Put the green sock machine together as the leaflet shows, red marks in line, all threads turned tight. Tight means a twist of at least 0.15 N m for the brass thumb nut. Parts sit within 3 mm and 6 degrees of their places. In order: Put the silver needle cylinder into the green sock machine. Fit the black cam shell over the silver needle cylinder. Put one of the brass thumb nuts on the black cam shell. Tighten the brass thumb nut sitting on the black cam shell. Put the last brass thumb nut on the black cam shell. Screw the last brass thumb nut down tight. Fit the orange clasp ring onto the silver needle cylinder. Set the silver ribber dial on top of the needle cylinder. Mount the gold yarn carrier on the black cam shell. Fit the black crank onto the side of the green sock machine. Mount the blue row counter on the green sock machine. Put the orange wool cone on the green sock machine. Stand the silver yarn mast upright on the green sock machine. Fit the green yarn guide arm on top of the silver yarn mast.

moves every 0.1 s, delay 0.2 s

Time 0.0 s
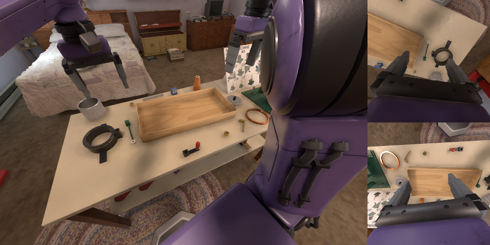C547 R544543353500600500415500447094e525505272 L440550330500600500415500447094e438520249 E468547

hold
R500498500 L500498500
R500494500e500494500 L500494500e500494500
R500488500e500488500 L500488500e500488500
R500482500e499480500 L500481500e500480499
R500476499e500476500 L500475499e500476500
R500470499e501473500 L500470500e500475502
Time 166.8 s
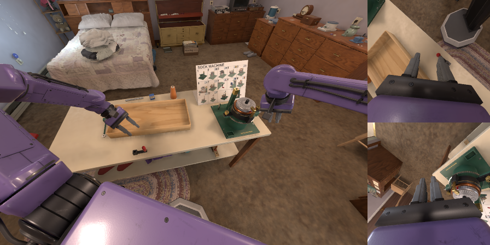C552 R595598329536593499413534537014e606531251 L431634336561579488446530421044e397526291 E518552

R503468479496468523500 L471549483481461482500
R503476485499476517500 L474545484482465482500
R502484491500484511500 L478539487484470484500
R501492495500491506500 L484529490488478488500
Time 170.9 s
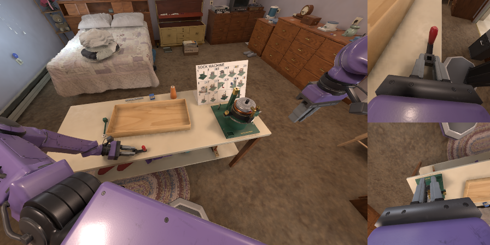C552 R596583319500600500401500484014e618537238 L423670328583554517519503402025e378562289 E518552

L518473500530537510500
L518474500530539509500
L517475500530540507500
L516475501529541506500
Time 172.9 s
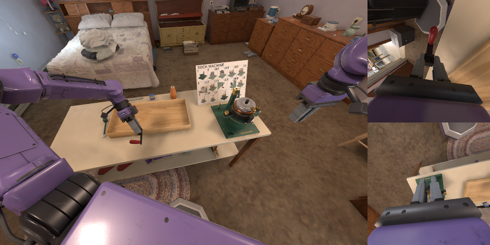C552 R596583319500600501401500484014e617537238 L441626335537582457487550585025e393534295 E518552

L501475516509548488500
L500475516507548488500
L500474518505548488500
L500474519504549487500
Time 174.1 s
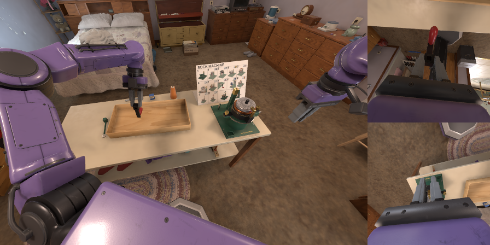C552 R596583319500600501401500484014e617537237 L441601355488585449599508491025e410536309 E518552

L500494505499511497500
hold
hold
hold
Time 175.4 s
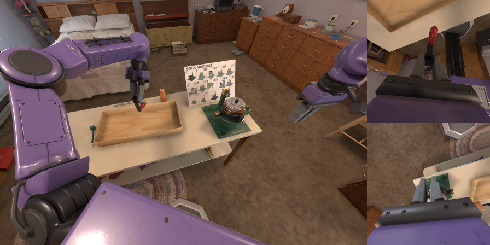C552 R597583319500600501401500484014e618537238 L441596359480585451593500462025e415537312 E518552

L502500500 B545497425
B548497422
B551496418
R501501500 B552496414
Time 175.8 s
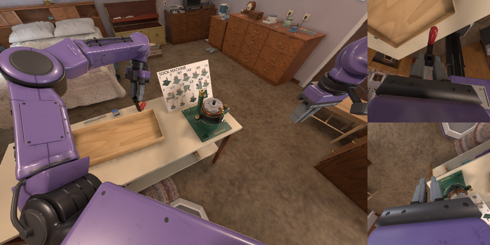C552 R597583319500600501401500485014e618537237 L442596359480585451593500462025e415537312 E518552

B552496414
L502498499 B551496415
B551496416
B549496419
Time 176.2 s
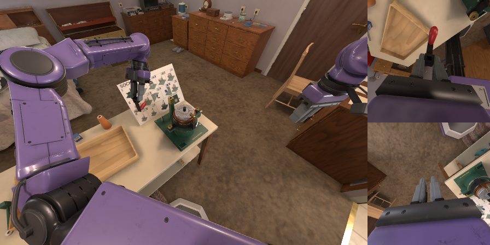C552 R597583318500600500401500485014e618537237 L442596359480585451593500462025e415537312 E518552

B546496424
B542497430
L499499498 B539497438
B534498446
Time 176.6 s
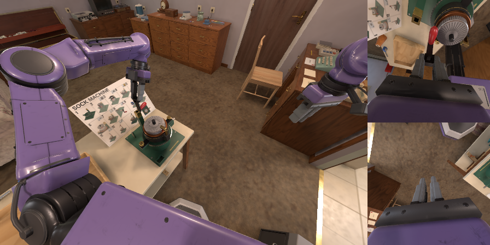C552 R597583318500600500401500485014e618537236 L442596359480585451593500462025e415537312 E518552

B529498453
R499499499 B522498464
R498499499 L498499498 B517499473
B510499484
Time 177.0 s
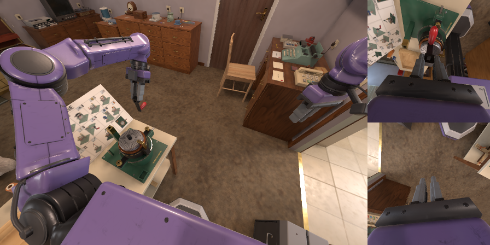C552 R597583318500600500401500485014e617537237 L441596359480585451593500462025e415537312 E518552

R497498499500499500500 L497498497
L497499498
hold
hold
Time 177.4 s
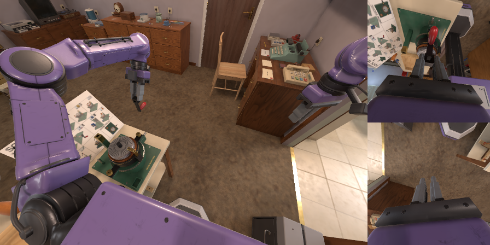C552 R597584319500600500401500485014e617537237 L441596359480585451593500462025e414537312 E518552

hold
hold
hold
hold
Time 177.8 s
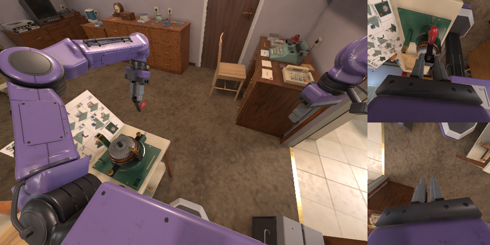C552 R596583319500600500401500484014e617537238 L441596359480585451593500462025e414537312 E518552

L499501499 B500500500
L500510499
L501523500
L501544499
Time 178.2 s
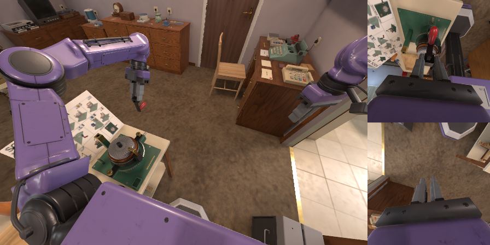C552 R597583319500600500401500484014e617537238 L441596359480585451593500462025e414537312 E518552

L501562499
L500575499
L500579499
L500580499
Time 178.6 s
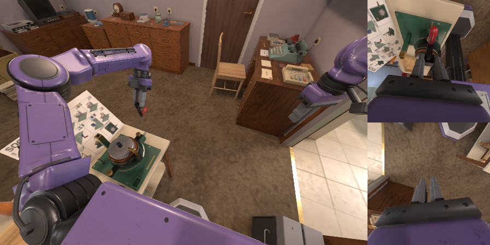C552 R596583319500600500401500484014e617537238 L441609359480585451593500462025e413543315 E518552

L501578499
L500573499e507538511
L500564500e508536509
L500548500
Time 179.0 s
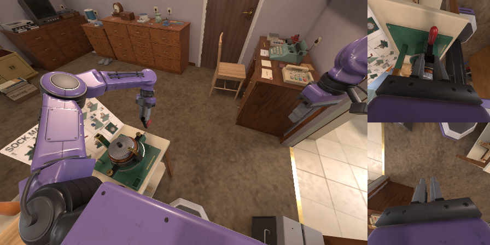C552 R596583319500600500401500484014e617537237 L441636359480584450593500462025e414556319 E518552

L500532500
L500516500
hold
hold
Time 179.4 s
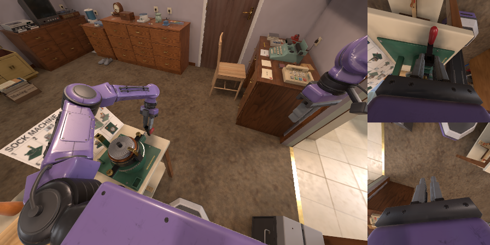C552 R597583319500600500401500484014e617536237 L441654359480585451593500462025e416566322 E518552

hold
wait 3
L499500496
L498500492
L496500489
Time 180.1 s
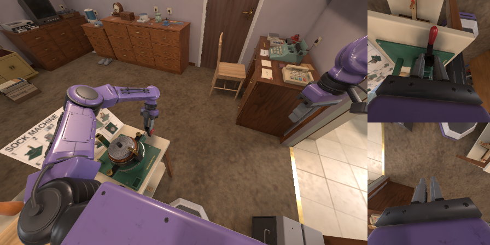C552 R596583319500600500401500484014e617536238 L441656359480585451593500462025e417567322 E518552

L496499488
L496499489
L497499491499500501500
hold
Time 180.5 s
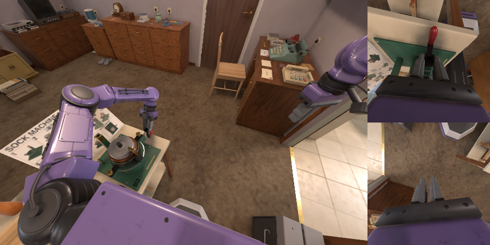C552 R596583319500600500401500484014e617536238 L440656356480585451593500462025e414566321 E518552

hold
hold
L500499500
hold
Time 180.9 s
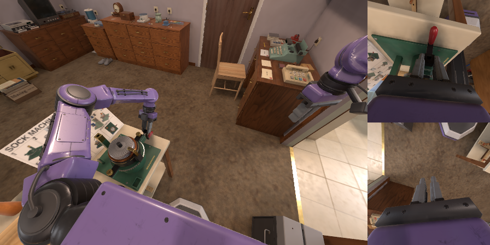C552 R596583319500600500401500484014e617536237 L439656353479584451593501462025e412565320 E518552

L500499499
L498499496
L497499492
L495499488
L495499486
L495499488
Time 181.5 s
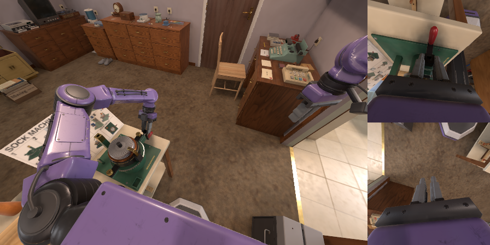C552 R596583319500600500401500484014e617536237 L439656353479585451593501462025e411565320 E518552

L496499491
hold
L498499493
hold
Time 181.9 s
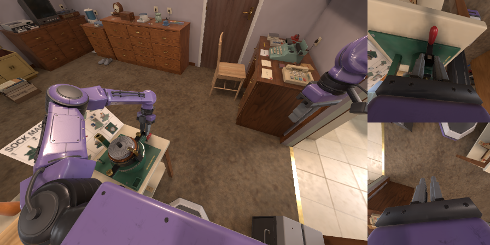C552 R596583319500600500401500484014e617536237 L438656349480585451593501462025e408563318 E518552

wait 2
L499499497
L500499499
hold
L500500499499500500516
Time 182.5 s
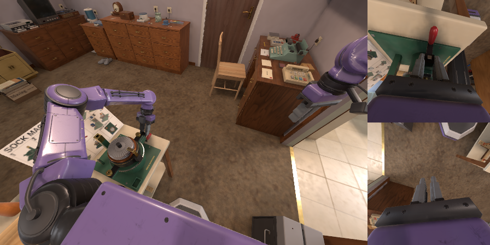C552 R596583319500600500401500484014e617536237 L437656349480585451593501462025e408563317 E518552

hold
hold
hold
hold
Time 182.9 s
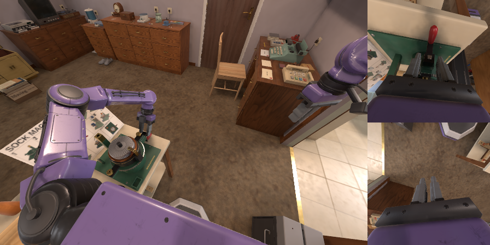C552 R596583319500600500401500484014e617536238 L438656349480585451593500462041e409564319 E518552

hold
hold
hold
hold
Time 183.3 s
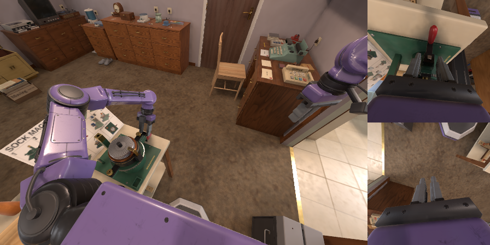C552 R596583319500600500401500484014e617536238 L438656349480585451593500462041e409564319 E518552

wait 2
L501494503
L503486508
L505474515
L506467518501498501500
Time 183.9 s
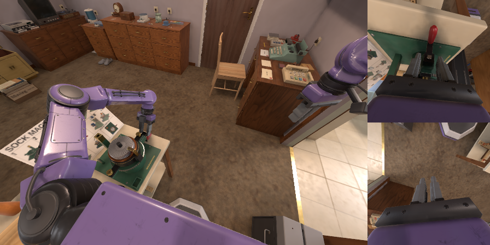C552 R596583319500600500401500484014e617536238 L438655350480584450593500462041e409564319 E518552

L500465516505489505500
L491469511508479509500e489483491
L480475504512468513500
L472480499514460515518
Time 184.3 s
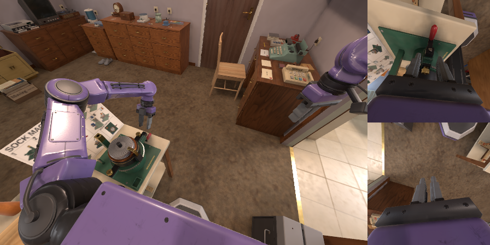C552 R596583319500600500401500484014e617536237 L439645355480585452595504468041e411559319 E518552

L467482497515456516500
L466482497514454516500
L465482497514454516500
L465482497513453516500
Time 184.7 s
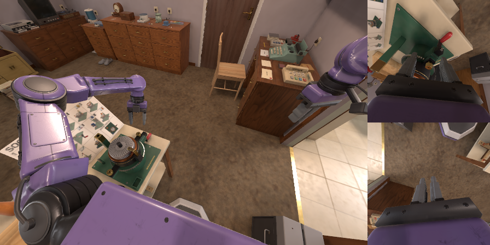C552 R597583319500600500401500484014e617537238 L430638356486590459596522516059e402553313 E518552

L464483498513453515500e472491470
L463483498513453514500e473494470
L462483499513453513500e474496469
L461482498512452513500e478495470
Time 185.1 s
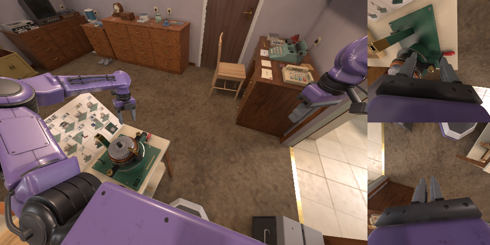C552 R596583319499600500401499484014e617537238 L417632355490594467567530567059e392548303 E518552

L460482499511452512500
L459482499511452512500
L461483499511455510500e494481476
L463484498510458509500e513459484
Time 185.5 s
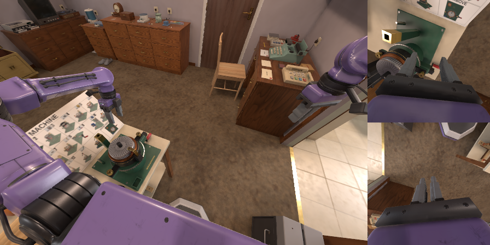C552 R597583319499600500401500484014e617537238 L404626354493597477515524596059e384547292 E518552

L462484498510459509500e529444490
L459482499510456509500e541440496
L456481499511453509500e545448499
L454481499512452508500e547457504
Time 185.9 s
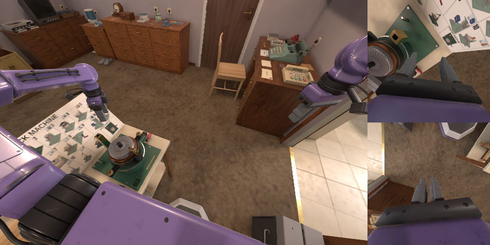C552 R597583319500600500401500484014e618537238 L391621354492599485464511593059e386536286 E518552

L452481498513451507500e548466509
L451481498513451507500e547475514
L450480498513451506500e542485517
L450480498513452506500e528493514
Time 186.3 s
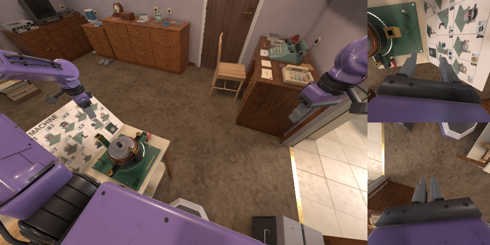C552 R596583319500600500401500484014e617537238 L375614353490599494419495558059e401520286 E518552

L450481498514452505500e514498509
L449482496515452504500e504502505
L447483494515452504500e499504505
L447484494515452503500
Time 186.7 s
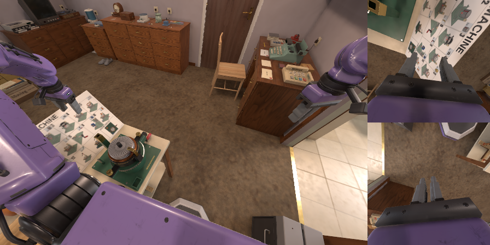C552 R596583319500600500401500484014e617537238 L356607352483599503402484494059e412516291 E518552

L447484494515452503500
L446486493516452502500
L448488492516454502500
L451490492515458502500
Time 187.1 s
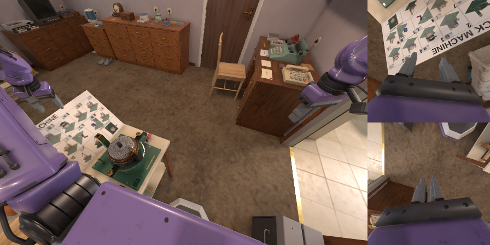C552 R596583319500600500401500484014e617537238 L340602350478597509418486445059e411518293 E518552

L461492493513466502500
L472494495509476502500
L484496497506486501500
L493498499
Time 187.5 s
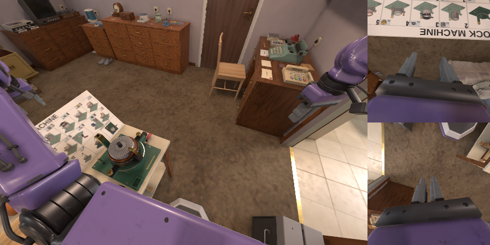C552 R597583319500600500401500484014e618537238 L324599348471595513453497412059e407522295 E518552

L497499500
hold
hold
hold
